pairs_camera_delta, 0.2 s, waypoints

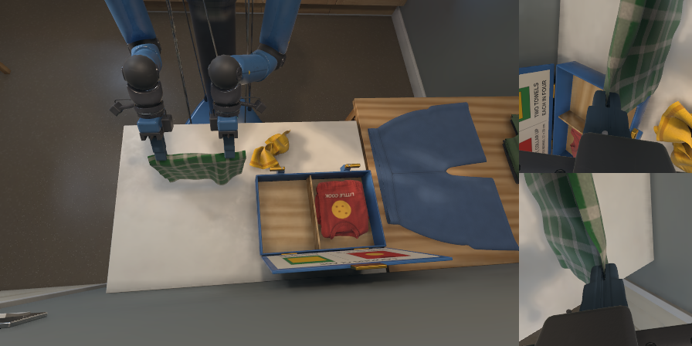R -274 -50 732, -2 80 60, 10 60 -80, 2. L -85 -58 748, -2 80 60, -10 -60 79, 2. Base. Camera 947, 7 -31 -95

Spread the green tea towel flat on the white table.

R: position x=+4 y=+41 z=-12 rotation rx=-0.8 ry=+0.3 rz=+0.0 grip=-2 | L: position x=+5 y=+42 z=-11 rotation rx=-0.8 ry=+0.2 rz=-0.2 grip=-2 | base forward=+0 left=+0 turn_left=+0.0
